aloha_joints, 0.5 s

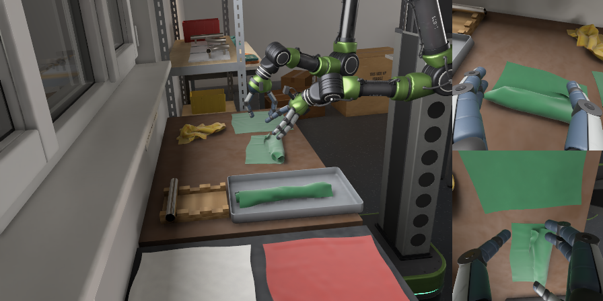R joints -26 -1 112 -18 -76 -153, 478 -59 887, 0 0 -100, -100 3 0, 56, tips 0 -37 145, 12 36 146, -12 36 147. L joints -5 -28 122 47 -49 61, 465 140 901, 79 4 -61, 5 -100 0, 126, tips 0 75 145, 12 -74 146, -12 -74 146. Torso joints 656. Base. Camera 677 1422 1370, -3 -92 -39, -100 6 -7
[-0.091, -0.481, 2.127, 0.822, -0.855, 1.062, 1.00, 0.000, 0.075, 0.145, 0.012, -0.074, 0.146, -0.012, -0.074, 0.146, -0.462, -0.014, 1.954, -0.318, -1.319, -2.664, 0.44, 0.000, -0.037, 0.145, 0.012, 0.036, 0.146, -0.012, 0.036, 0.147, 0.656, 0.000, 0.000, 0.000]

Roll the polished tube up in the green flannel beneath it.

[-0.109, -0.510, 1.868, 1.375, -0.707, 0.144, 1.00, 0.000, 0.075, 0.145, 0.012, -0.074, 0.146, -0.012, -0.074, 0.146, -0.462, -0.014, 1.954, -0.318, -1.319, -2.664, 0.44, 0.000, -0.037, 0.145, 0.012, 0.036, 0.146, -0.012, 0.036, 0.147, 0.656, 0.000, 0.000, 0.000]
